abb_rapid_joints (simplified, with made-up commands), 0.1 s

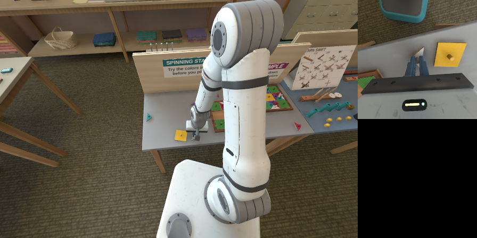R joints -30 32 140 0 7 17, 348 165 22, 0 0 -100, -22 97 0, 9. Torso joints 539. Base. Camera -9 168 736, 52 14 -84, 25 -97 0
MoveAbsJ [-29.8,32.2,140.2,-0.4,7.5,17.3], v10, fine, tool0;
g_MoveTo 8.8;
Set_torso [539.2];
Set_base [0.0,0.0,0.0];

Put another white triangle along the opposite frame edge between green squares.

MoveAbsJ [-29.8,31.9,140.3,-0.4,7.7,17.3], v20, fine, tool0;
g_MoveTo 0.0;
